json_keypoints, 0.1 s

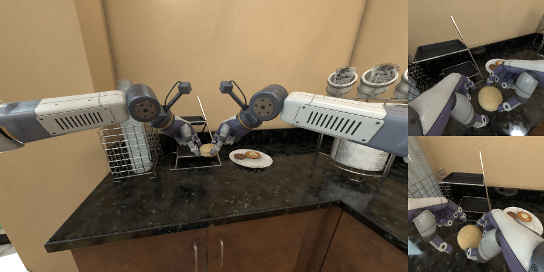R 567 96 1060, -12 54 -83, 97 22 0, 35, tips 15 12 125, 15 79 125, 6 45 66, -10 42 58, -22 41 53. L 555 146 1059, 12 -55 -83, -98 -22 0, 47, tips 15 -4 125, 15 -89 126, 6 -43 74, -10 -40 65, -22 -39 59. Base. Head 14 17. Camera 141 23 1231, 93 23 -29, 24 -97 0
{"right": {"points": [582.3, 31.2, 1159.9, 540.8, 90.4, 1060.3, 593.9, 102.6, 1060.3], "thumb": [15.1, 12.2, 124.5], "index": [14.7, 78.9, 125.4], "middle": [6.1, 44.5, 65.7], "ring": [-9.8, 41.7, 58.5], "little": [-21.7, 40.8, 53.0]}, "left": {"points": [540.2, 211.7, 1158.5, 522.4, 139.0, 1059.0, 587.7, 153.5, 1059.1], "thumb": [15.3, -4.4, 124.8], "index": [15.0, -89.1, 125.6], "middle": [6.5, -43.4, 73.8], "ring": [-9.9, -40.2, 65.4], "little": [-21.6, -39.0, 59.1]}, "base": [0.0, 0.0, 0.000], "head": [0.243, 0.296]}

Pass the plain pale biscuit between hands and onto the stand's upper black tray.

{"right": {"points": [582.4, 30.7, 1160.1, 548.3, 91.7, 1060.6, 586.7, 100.4, 1060.6], "thumb": [15.9, 18.2, 124.4], "index": [15.1, 73.8, 125.1], "middle": [6.1, 44.6, 66.1], "ring": [-10.0, 41.3, 58.7], "little": [-20.7, 40.8, 54.0]}, "left": {"points": [542.9, 194.9, 1158.5, 527.0, 122.2, 1059.0, 589.5, 136.7, 1059.1], "thumb": [15.3, -5.4, 124.8], "index": [15.0, -88.1, 125.6], "middle": [5.5, -43.4, 73.8], "ring": [-9.9, -40.2, 66.4], "little": [-20.5, -39.0, 59.1]}}
